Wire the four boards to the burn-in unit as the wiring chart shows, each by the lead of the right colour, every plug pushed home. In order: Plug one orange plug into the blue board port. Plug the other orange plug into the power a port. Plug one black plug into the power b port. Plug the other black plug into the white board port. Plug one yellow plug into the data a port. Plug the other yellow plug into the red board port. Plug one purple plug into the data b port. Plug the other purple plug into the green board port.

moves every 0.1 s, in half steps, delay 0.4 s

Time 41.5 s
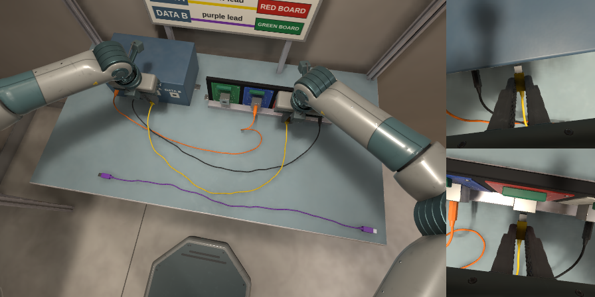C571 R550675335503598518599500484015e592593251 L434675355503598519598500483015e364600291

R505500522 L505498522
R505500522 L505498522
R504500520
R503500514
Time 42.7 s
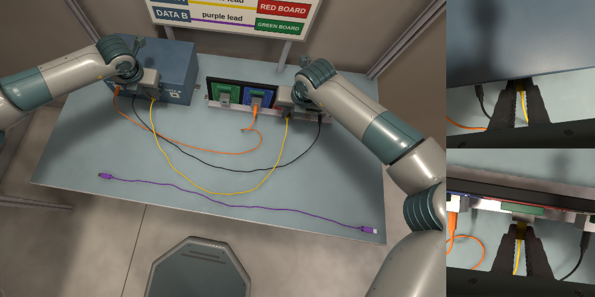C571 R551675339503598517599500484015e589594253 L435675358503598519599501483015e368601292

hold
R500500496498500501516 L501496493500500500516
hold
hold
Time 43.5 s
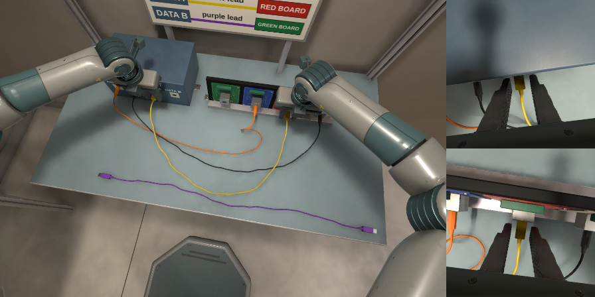C571 R551675339503598518599500484031e590594252 L435675358503598520599500483031e366600292

R510438463502524499500 L489442470500478500500
R525438441500534500500e531456465 L480440454500468500500
R543458423500542500500e545468453 L471456441500460500500
R556478409500546500500e557480441 L464474433500456500500
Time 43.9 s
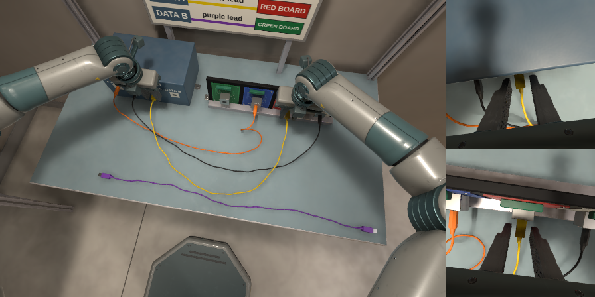C571 R551673338503598517598500482031e590594252 L435673357503598520599500484031e366600291

R564492403500548500500e560488434 L458490429498454501500
R566496402500550500500e557494433 L459496427498454501500
R567498399498550501500 L456498426498454501500
R566500397498550501500 L455498424500454500500
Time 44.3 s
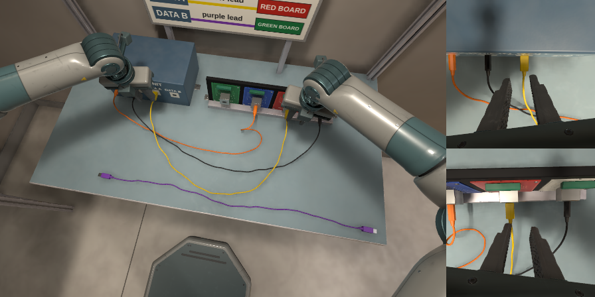C571 R555665329507598518593500464031e595587247 L432665350500598520600500502031e362594289

R566498397500550500500 L455498424500452500500
R566498397499550498500 L457500423500452500500
R566498397499550498500 L457500423498452501500
R567502399497550499500 L456502426498454501500
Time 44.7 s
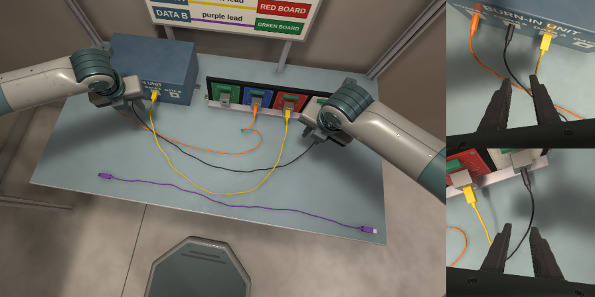C571 R566664313511598515579500439031e606586235 L425664339494598520596500528031e354592286

R567504399497550499500 L456504426498454501500
R566506397499550498500e538512419 L457508423500454500500
R566510397499550498500e536514415 L457510423500452500500
R564514398500550500500e532518415 L457514423500452500500
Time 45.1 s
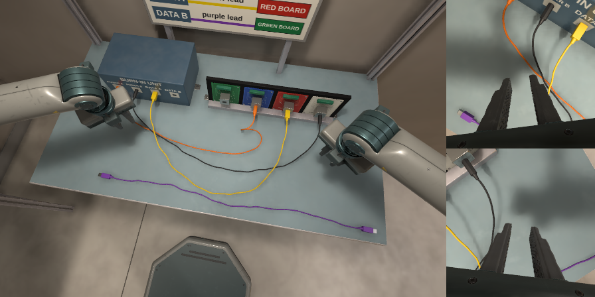C571 R577664296516598512559501419031e615586221 L418664326489598518585500553031e347592282

R564520398500550500500e530522412 L455518424498452501500
R564526398499550498500 L457524423497454499500
R564530398499550498500 L457528423498454501500
R564532398497550499500 L457532423500454500500
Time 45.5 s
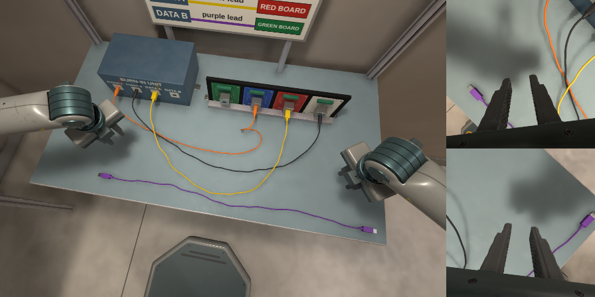C571 R588666280519598507534500406031e621589207 L411666314485598515568500573031e341593278

R562534399499548498500 L457536423500452500500e470516473
R554532410499544498500 L461534430500456500500
R543526427499534498500 L469526442498466501500
R528516451499524498500 L478518459498476501500
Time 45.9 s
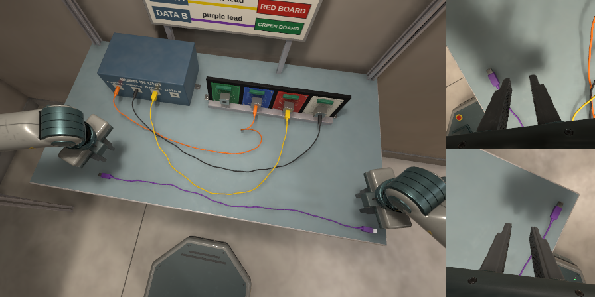C571 R598670264520598502506500400031e626593191 L404670302481598510546500589031e335595273

R515508474
hold
hold
hold
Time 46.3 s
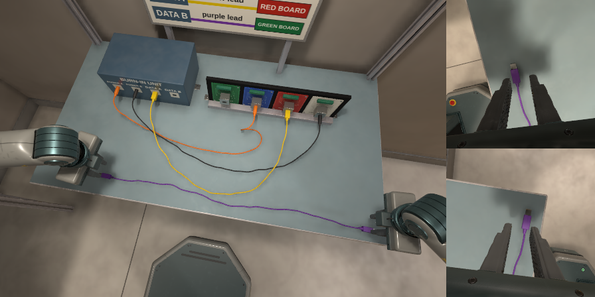C571 R607675250520598497483500401031e629598176 L398675291480598505525500597031e330598269

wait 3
R497496499 L497500499
hold
hold
R496512497e501512502 L496514497
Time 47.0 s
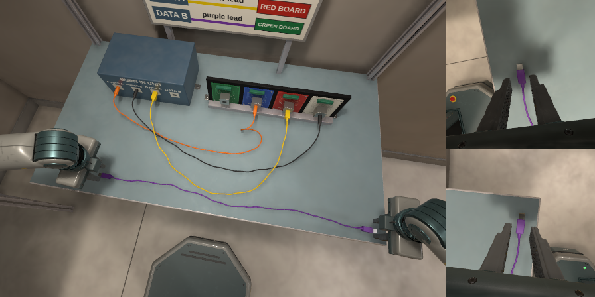C571 R608676248521598495479500402031e629599173 L397676290479598504521501598031e329599268

R496530497501498502500 L496532497
R498554496 L497554499
R498566496 L496568502502498499500
R499564498500498500500 L497566499
R498552496 L497554499
R499532498 L498534496
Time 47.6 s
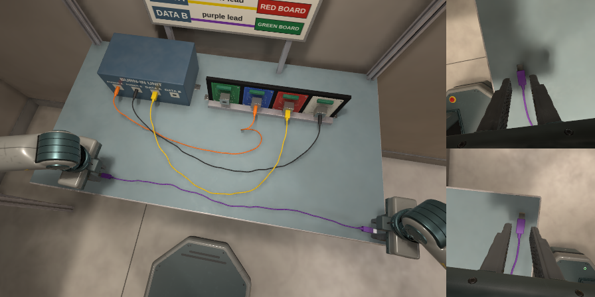C571 R608678248520598496479500402031e629600174 L396678290479598504521501598031e329600268

hold
hold
R497500499500500500469 L499500498499500498469
hold
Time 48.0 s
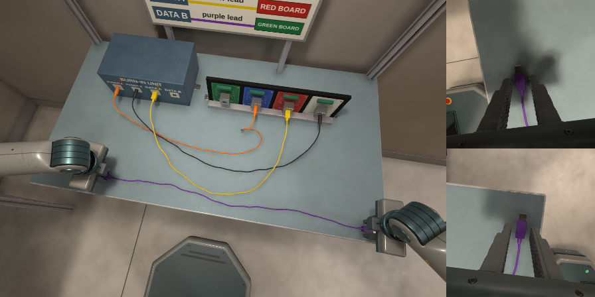C571 R608689248520598496480500402031e629602175 L396689290479598504520500598031e329606268

hold
R499498498
hold
hold
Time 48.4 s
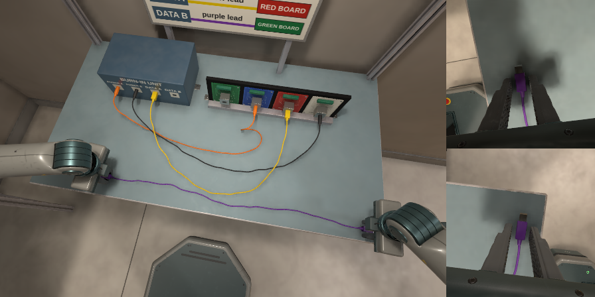C571 R608691248520598496480500402016e629603175 L396691290480598504520500598016e329607268

R493484504500494500500 L500488500502504499500
R487468509500488500500 L504476503502510499500
R470444520500476500500 L509454509500518500500
R454428533500468500500 L515440515500526500500
R428430552500462500500e492468566 L526434527500532500500e517462520
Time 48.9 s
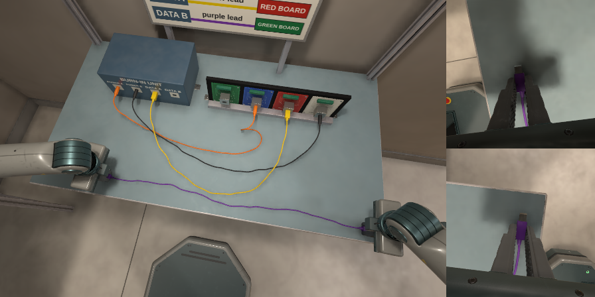C571 R608691248520598496480500402015e629603175 L396691290480598504520501598015e329607268

R407440567500460500500 L535436536500538500500
R393452579500460500500 L545446546500540500500
R386460583501462502500 L550454553500540500500
R384464584501462502500 L554460555500540500500
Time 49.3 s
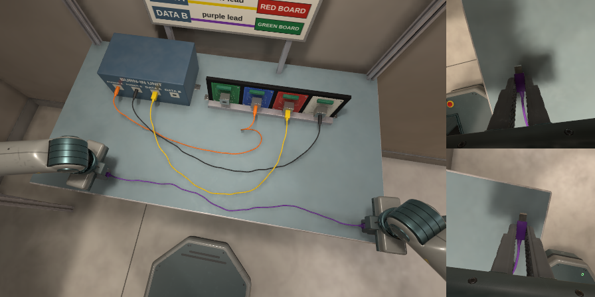C571 R605685250520598497489500401015e629601177 L397686291480598505526500597015e329604268

R381464583501462502500e455464628 L557462556502540499500
R381466583501462502500e446462628 L559466555502540499500
R379466584501462502500e441464624 L557470556502540499500
R380470586501460502500e433470621 L557474556502540499500
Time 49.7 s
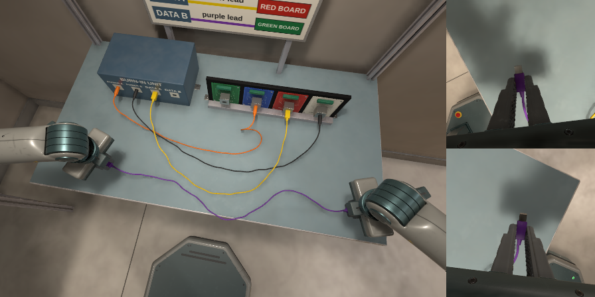C571 R589675263520598502514500401015e626595194 L404676298482598509548500588015e334599273

R379472587501460502500e428474617 L557474556502540499500
R380478586501460502500e422480614 L559478555502540499500
R379484584501462502500e418486609 L559482555502540499500
R379488587501462502500e413490605 L559486555500540500500
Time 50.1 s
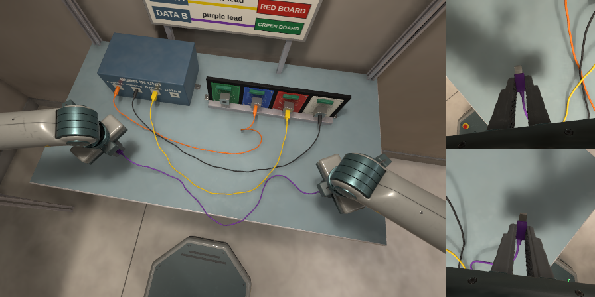C571 R572670275519598506532500405015e618589215 L413671306484598513564500576015e342596278

R378494585501460502500 L559490555500540500500
R379496587501460502500 L559492555502540499500
R379496587501460502500 L559494555502540499500
R379496587503460501500 L559496555502540499500
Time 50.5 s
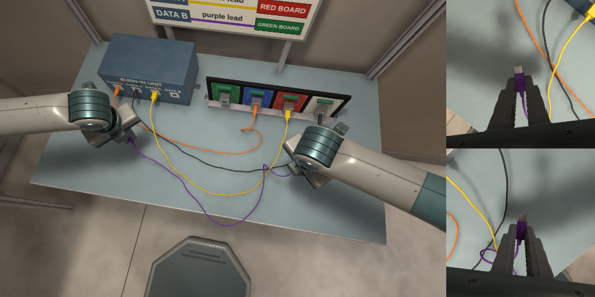C571 R550666292517598510554500416015e606585234 L423667317488598516582500558015e349594283

R378498585503460501500 L558498553502540499500
R378498585503460501500e388508575 L558500553502540499500
R380498586503462501500e388506566 L556502554502540499500
R385502586501460502500 L549508553502540499500e549510519
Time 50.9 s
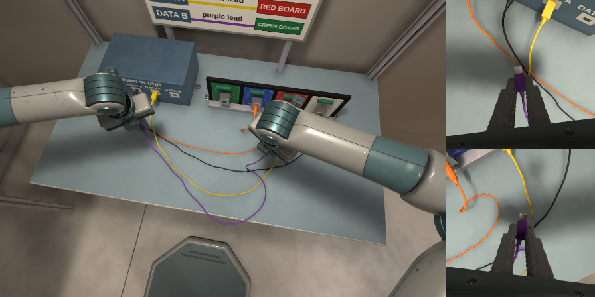C571 R533665305514598513570499428015e591585250 L432666325492598518592500540015e357594287

R396510585501458502500 L543518552502540499500e542512516
R424524579503456501500 L532530548502538499500
R455538569503456501500 L522538545502536499500
R482544555503462501500 L514538535503530501500
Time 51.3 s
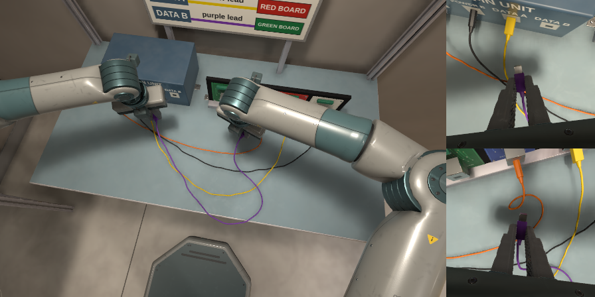C571 R511665321510598515585499448015e573586262 L442666336497598519599500516015e365594291

R498538539503470501500 L510530527503522501500
R503526523503480501500 L505518513
L503506505500506500500
hold
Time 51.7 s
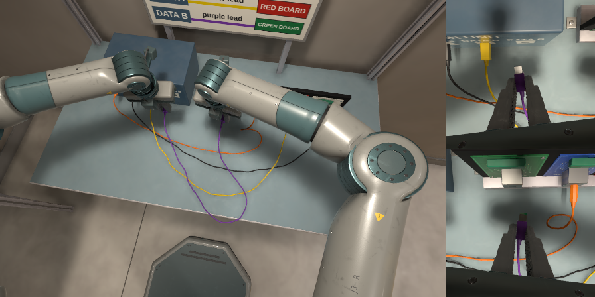C571 R496669334506598517595500470015e559590270 L448671344502598519600500494015e371597293

hold
hold
hold
hold
